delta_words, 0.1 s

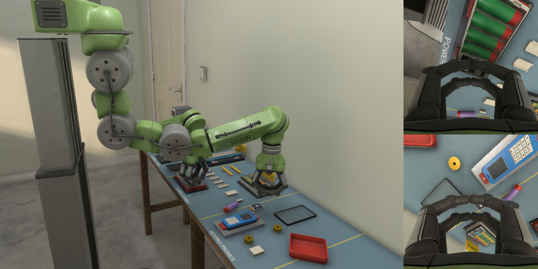R 219 490 853, 0 100 0, -97 0 24, 0, tips 18 -8 130, 18 5 130, -18 6 130, -18 -7 130. L -31 547 1047, 1 100 1, 70 -1 71, 0, tips 18 7 130, 18 -5 130, -18 -6 131, -18 6 130. Base. Camera 580, 0 32 95, 100 0 0

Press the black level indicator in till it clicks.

R right 0t500502499i500498498m500498499r500503499 L right 2 near 1 cw 9t500498499i500503498m500504498r500497498 B500500500
